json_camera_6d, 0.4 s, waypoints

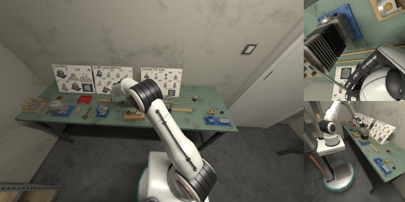R -6 -89 860, 88 -40 25, 6 62 79, 0, tips 22 55 177, 34 73 178, 8 73 178, -14 60 81, -31 59 74. Base. Head 3 49. Camera 1632, 0 -65 -76
{"arm": {"position": [-0.006, -0.089, 0.860], "rotation": [0.472, 0.677, -0.566, 0.059, 0.616, 0.786], "gripper": 0.000, "thumb": [0.022, 0.055, 0.177], "index": [0.034, 0.073, 0.178], "middle": [0.008, 0.073, 0.178], "ring": [-0.014, 0.060, 0.081], "little": [-0.031, 0.059, 0.074]}, "base": [0.000, 0.000, 0.000], "head": [0.054, 0.863]}

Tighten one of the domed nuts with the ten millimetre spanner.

{"arm": {"position": [-0.039, -0.085, 0.857], "rotation": [0.727, 0.529, -0.438, 0.042, 0.602, 0.797], "gripper": 0.000, "thumb": [0.022, 0.064, 0.174], "index": [0.032, 0.070, 0.177], "middle": [0.009, 0.069, 0.177], "ring": [-0.015, 0.061, 0.081], "little": [-0.030, 0.059, 0.074]}, "base": [0.000, 0.000, 0.000], "head": [0.056, 0.864]}
